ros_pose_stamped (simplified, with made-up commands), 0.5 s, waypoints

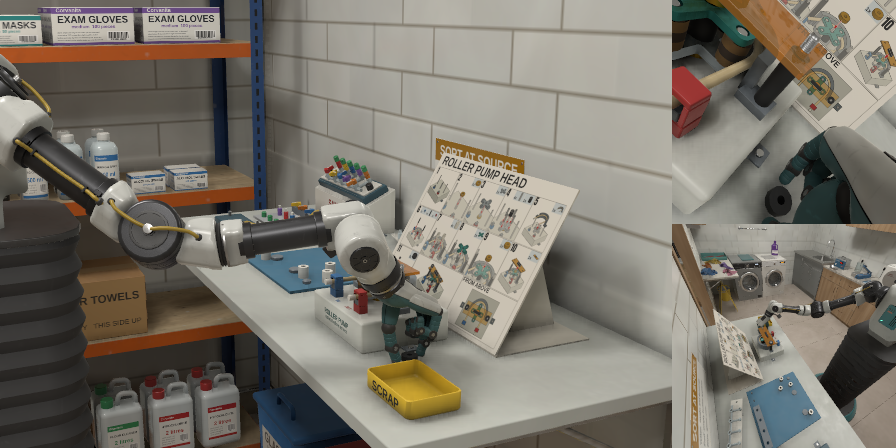R 578 -515 17, 0 0 -100, 99 16 0, 20, tips 15 23 124, 15 72 125, 6 44 66, -10 41 58, -22 40 52. Base. Camera -99 -1666 554, 42 88 -24, 90 -43 0
pose: {position: {x: 0.5777, y: -0.5154, z: 0.0172}, orientation: {x: 0.649, y: 0.760, z: 0.002, w: 0.001}}
gripper: {position: 0.0200}
thumb: {thumb_x: 0.0148, thumb_y: 0.0230, thumb_z: 0.1241}
index: {index_x: 0.0147, index_y: 0.0723, index_z: 0.1251}
middle: {middle_x: 0.0064, middle_y: 0.0437, middle_z: 0.0658}
ring: {ring_x: -0.0100, ring_y: 0.0413, ring_z: 0.0576}
little: {little_x: -0.0219, little_y: 0.0401, little_z: 0.0523}
base: {forward: 0.0000, left: 0.0000, turn_left: 0.000}

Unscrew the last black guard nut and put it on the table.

pose: {position: {x: 0.5783, y: -0.5141, z: 0.0456}, orientation: {x: 0.649, y: 0.760, z: 0.002, w: 0.001}}
gripper: {position: 0.0222}
thumb: {thumb_x: 0.0150, thumb_y: 0.0218, thumb_z: 0.1242}
index: {index_x: 0.0148, index_y: 0.0731, index_z: 0.1251}
middle: {middle_x: 0.0064, middle_y: 0.0431, middle_z: 0.0737}
ring: {ring_x: -0.0098, ring_y: 0.0413, ring_z: 0.0642}
little: {little_x: -0.0214, little_y: 0.0391, little_z: 0.0575}
base: {forward: 0.0002, left: -0.0001, turn_left: 0.000}
